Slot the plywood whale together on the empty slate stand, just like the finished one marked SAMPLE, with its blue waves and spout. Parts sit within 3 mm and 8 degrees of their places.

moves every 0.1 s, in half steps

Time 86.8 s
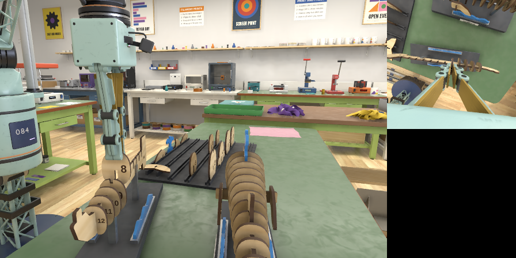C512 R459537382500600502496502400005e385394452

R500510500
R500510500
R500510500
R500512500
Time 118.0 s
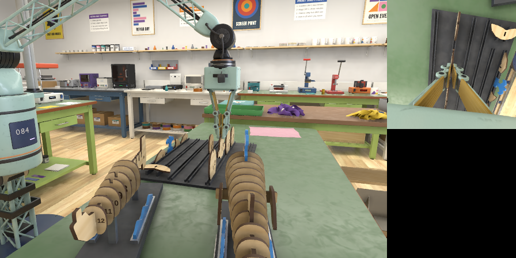C512 R527552492501600500405501531004e427407515

R472402466500496500500
R452416442502482502500
R436436422502466502500
R430458414502450504500
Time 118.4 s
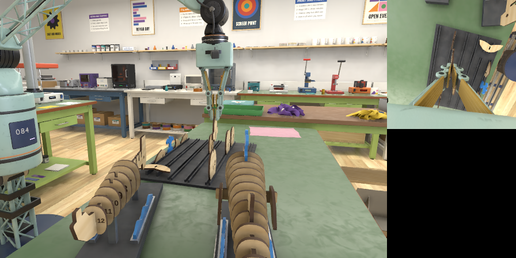C512 R520536484502600500402502522004e417392510

R430470416500438504500
R434478418498432504500
R434482418498432504500
R434482418498432502500
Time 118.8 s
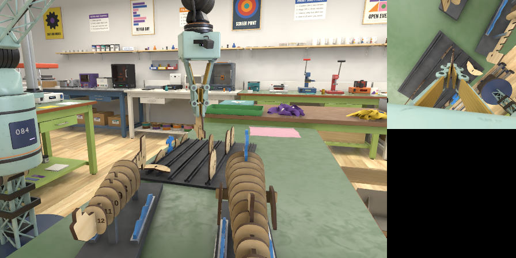C512 R503529464501600501404501471004e408383500

R434480418498432502500
R432480420498434502500
R434480420498434504500
R432482420498432504500
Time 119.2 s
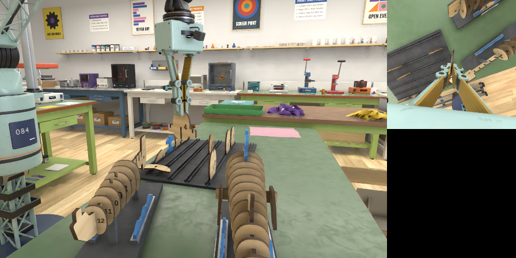C512 R489525447501600500430501428004e399377491

R434482420498432502500
R434480420500432502500
R434480418500434502500
R430490416498444502500
